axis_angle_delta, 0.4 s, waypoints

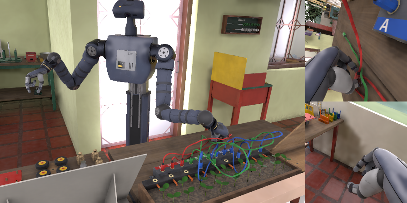R 419 -413 214, 36 16 -92, 74 -65 17, 15, tips 15 25 124, 15 68 126, 6 43 74, -10 40 66, -21 39 59. L 246 577 14, -47 -15 -87, 42 -90 -7, 2, tips 13 -34 124, 16 -59 125, 6 -44 69, -10 -40 61, -21 -39 55. Base. Camera 1451 557 611, -91 -26 -32, -29 96 4

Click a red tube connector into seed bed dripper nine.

right position: 0.0 0.0 0.0; gripper: 1.5; thumb: 0.0 0.0 0.0; index: 0.0 0.0 0.0; middle: 0.0 0.0 0.0; ring: 0.0 0.0 -0.1; little: 0.0 0.0 0.0
left position: 0.0 0.0 0.0; rotation: -0.06 -0.77 -0.63 0.1; gripper: 1.1; thumb: 0.4 0.6 0.1; index: -0.1 -0.6 0.0; middle: 0.0 0.0 0.3; ring: 0.0 0.0 0.3; little: 0.0 0.0 0.3
base: 0.0 0.0 0.0
